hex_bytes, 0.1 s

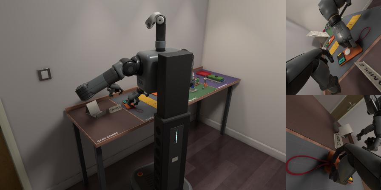R -96 774 1485, -6 98 21, -98 -2 -21, 2, tips 16 32 108, 25 56 109, 6 45 63, -14 43 56. L -239 686 1510, -11 95 29, -81 8 -58, 29, tips 17 -15 108, 27 -78 109, 6 -44 75, -13 -40 67. Base. Camera 793, -1 41 91, 100 1 0

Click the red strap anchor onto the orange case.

8097F9821800800800FFF800800800800800800800800800800800800800800800800800800B18800800800800800800800800800800800800800800800
